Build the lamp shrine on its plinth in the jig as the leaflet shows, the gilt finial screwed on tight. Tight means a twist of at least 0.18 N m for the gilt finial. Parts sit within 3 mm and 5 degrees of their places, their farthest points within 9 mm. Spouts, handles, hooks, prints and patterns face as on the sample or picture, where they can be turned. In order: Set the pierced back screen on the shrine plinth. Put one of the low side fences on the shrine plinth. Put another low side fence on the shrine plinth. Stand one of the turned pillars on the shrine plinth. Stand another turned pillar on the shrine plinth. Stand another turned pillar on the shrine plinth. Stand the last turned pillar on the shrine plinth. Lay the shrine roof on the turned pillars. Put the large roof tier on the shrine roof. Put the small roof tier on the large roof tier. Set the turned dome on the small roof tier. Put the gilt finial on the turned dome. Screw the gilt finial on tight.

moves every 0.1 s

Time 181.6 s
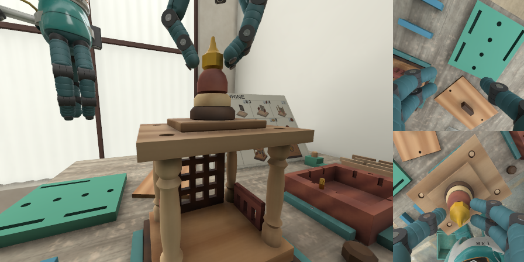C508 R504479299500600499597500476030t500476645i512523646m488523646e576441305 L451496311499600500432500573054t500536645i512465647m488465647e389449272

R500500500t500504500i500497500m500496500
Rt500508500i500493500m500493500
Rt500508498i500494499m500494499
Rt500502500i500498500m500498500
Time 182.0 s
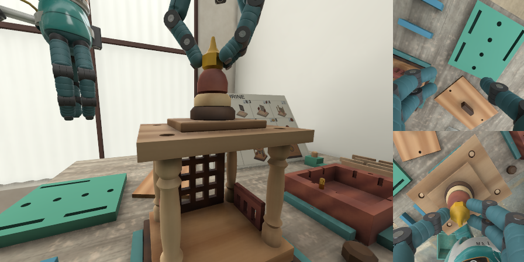C508 R504479298500600499597500475019t500482645i512518646m488518646e576441305 L451496311499600500432500573054t500536645i512465647m488465647e389449272

R500500500500501500500i500499500
Rt500511496i500492497m500491497
R500500500500502500500t500523489i500483493m500482493
R500501500500508500500t500530484i500477490m500477490
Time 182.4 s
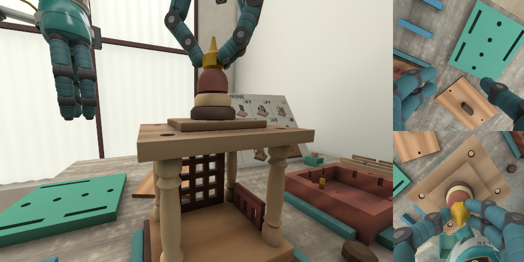C508 R504480298500600499596499472015t500484644i512516645m488516646e576441305 L451496311499600500432500573054t500536645i512465647m488465647e389449272

R500502500501517500500
R500502500500532500500m500478490
R501502500500546500500e505489495
R501503500500553500500
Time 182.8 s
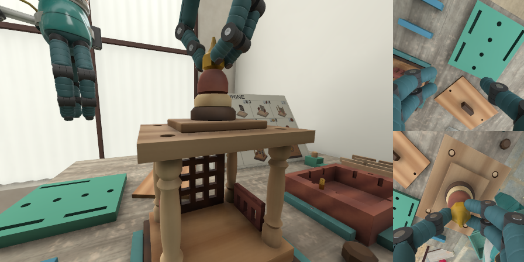C508 R504480299500600500568500426014t500485644i512515645m488516645e577438303 L451496311499600500432500573054t500536645i512465647m488465647e389449272

R501504500500554500500
R500504500500554500500e506489494
R500505500500554500500e506487493
R501505500500554500500e503489494
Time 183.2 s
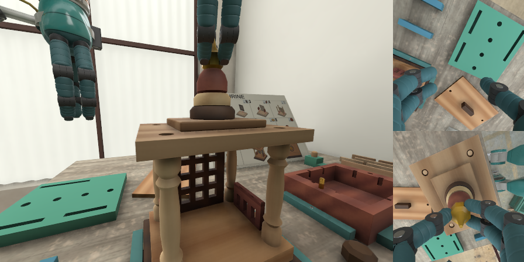C508 R505480299500600500493500400014t500485644i512515645m488516645e579433301 L451496311499600500432500573054t500536645i512465647m488465647e389449273

R500506499500554500500e503489494
R500506499500555501500e503490494
R500507499499555500500e503492495
R500507500499554500500e502490494
